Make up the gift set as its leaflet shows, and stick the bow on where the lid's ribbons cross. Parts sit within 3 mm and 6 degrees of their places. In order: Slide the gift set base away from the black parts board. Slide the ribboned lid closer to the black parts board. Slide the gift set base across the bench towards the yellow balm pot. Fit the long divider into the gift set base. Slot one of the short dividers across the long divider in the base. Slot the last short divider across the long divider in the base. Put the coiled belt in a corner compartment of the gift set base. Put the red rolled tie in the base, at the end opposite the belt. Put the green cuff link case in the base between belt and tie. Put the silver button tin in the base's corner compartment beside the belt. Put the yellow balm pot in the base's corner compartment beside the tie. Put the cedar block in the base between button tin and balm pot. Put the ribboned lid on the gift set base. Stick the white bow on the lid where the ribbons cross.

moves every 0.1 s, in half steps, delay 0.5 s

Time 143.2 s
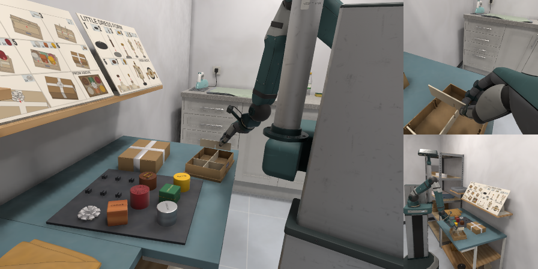C517 R525586492444583505518506598000t516540624i522552622m506551620e564458437

R499526506485506497500
R500524503490504498500
R500520503494502499500
R501516502
R501510502
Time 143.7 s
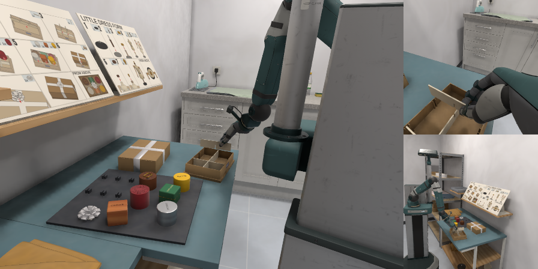C517 R525587493444583504519508598000t516540624i522552622m506551620e564459438

R498506501
hold
R496502501
R497504500501500502500
R499506498504500502500
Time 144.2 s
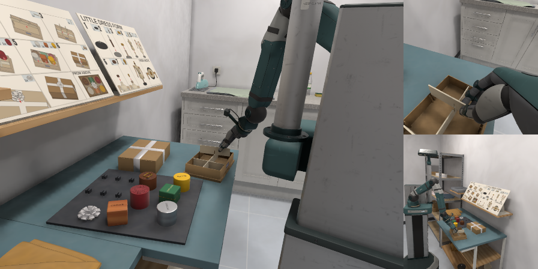C517 R525593493446584498523517596000t516540624i522552622m506551620e563462440

R503508497507500502500
R503508497508500504500
hold
hold
hold
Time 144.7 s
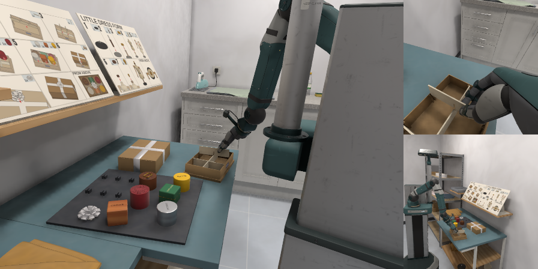C517 R524594494445584499522516596000t516540624i522552622m506551620e563464441

R502510499505500503500
R502518496511500507500
R502522496
R502522499
R500520500
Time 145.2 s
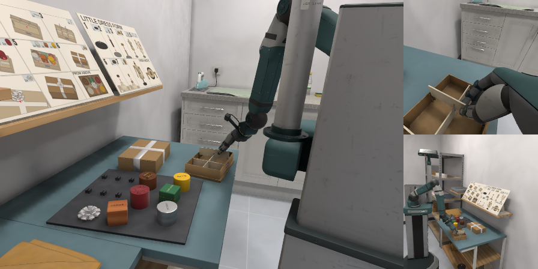C517 R524595493443582502522513597000t516540624i522552622m506551620e562466442

R500518500
R500512500
R502510499
hold
hold
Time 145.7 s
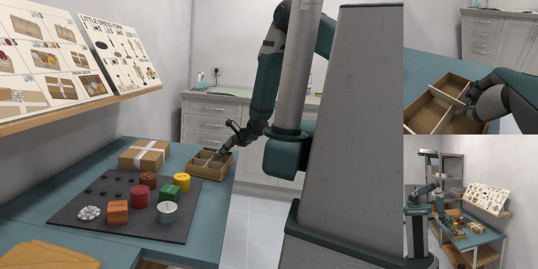C517 R524600493441581506522509597000t516540624i522552622m506551620e561470444

hold
Rt499493499i500505500m501509504
R502504499500500500500t499495499
Rt499495499i500505500m501510505
Rt498495500i500507501m500507502
